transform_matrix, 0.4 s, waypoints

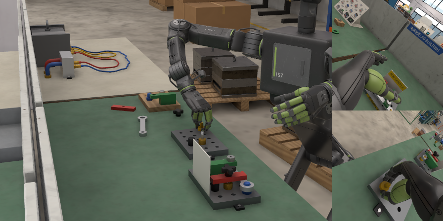R 371 -182 38, -1 -1 -100, 0 100 -1, 21, tips 16 28 124, 24 64 126, 7 63 125, -10 43 55, -22 42 50. L 517 258 265, 53 -78 -32, -83 -56 -1, 96, tips 15 12 123, 21 -106 124, 4 -106 125, -13 -107 122, -28 -104 102. Base. Camera 1610 1066 710, -61 -72 -33, -76 65 -1
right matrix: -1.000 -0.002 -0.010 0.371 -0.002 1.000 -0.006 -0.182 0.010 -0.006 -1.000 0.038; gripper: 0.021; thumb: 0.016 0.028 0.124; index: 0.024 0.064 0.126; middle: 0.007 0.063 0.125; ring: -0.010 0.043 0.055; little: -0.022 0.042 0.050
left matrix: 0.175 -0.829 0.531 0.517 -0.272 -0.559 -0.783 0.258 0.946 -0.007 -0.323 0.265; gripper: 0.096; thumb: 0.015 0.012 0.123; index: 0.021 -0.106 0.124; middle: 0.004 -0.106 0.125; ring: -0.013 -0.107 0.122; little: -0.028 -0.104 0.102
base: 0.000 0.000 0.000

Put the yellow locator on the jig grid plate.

right matrix: -1.000 -0.002 -0.010 0.371 -0.002 1.000 -0.006 -0.181 0.010 -0.006 -1.000 0.041; gripper: 0.019; thumb: 0.016 0.027 0.124; index: 0.024 0.065 0.125; middle: 0.007 0.064 0.125; ring: -0.010 0.044 0.055; little: -0.021 0.041 0.051
left matrix: 0.174 -0.829 0.531 0.517 -0.272 -0.559 -0.784 0.258 0.947 -0.008 -0.322 0.265
